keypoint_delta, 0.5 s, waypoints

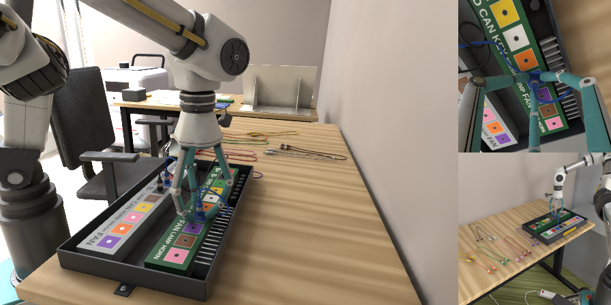R -51 301 453, 0 100 0, 41 0 -91, 23, tips 0 -17 199, 15 8 199, -18 10 200. Base. Camera 346, 1 36 93, 100 -2 0

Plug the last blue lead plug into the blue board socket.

R501487501503501497499501506t500500500i500500500m504499499 B500500500
